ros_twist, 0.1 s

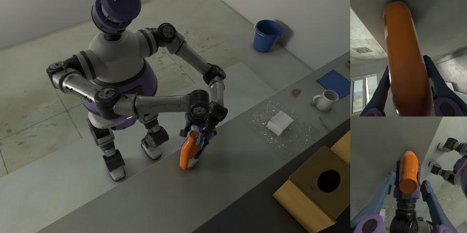R 562 71 247, 1 0 -100, -100 -6 -1, 58. L 563 70 115, 19 -74 -64, 97 25 0, 60. Camera 969 -340 1168, -46 35 -81, 56 83 4

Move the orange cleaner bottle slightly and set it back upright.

right_twist: {linear: {x: -0.008, y: 0.000, z: 0.080}, angular: {x: 0.08, y: -0.03, z: 0.02}}
right_gripper: {position: 0.058}
left_twist: {linear: {x: 0.000, y: 0.000, z: 0.000}, angular: {x: 0.00, y: 0.00, z: 0.00}}
left_gripper: {position: 0.051}
